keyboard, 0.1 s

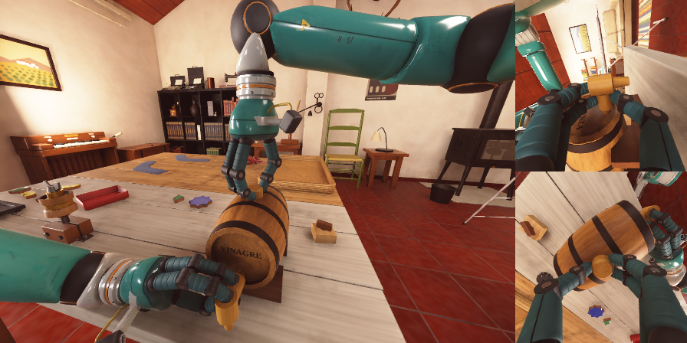R -4 119 285, -1 100 0, -73 -1 -68, 21, tips 0 -19 144, 12 18 145, -12 19 145. L -43 226 176, 98 -7 -16, 11 97 20, 17, tips 0 21 145, 12 -17 146, -12 -10 147. Base. Camera 298, 0 30 96, 100 0 0

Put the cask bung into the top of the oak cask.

R> x15 L> w2 x15 thumb 0 1 1 index 0 -1 1 middle 0 -1 1
